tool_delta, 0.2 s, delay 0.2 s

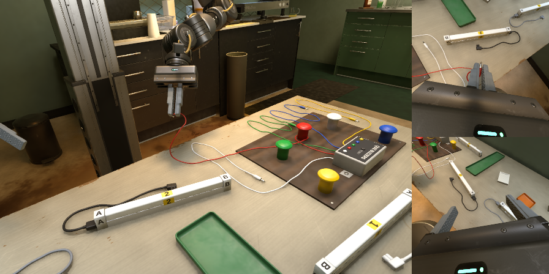R -390 221 367, 82 52 -24, -6 -33 -94, 110. L -95 261 594, -7 72 -69, -100 -1 10, 7. Base. Camera 407, -2 50 87, 100 4 0

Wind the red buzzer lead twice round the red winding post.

R500500500 L456419459522495476493 B500500500
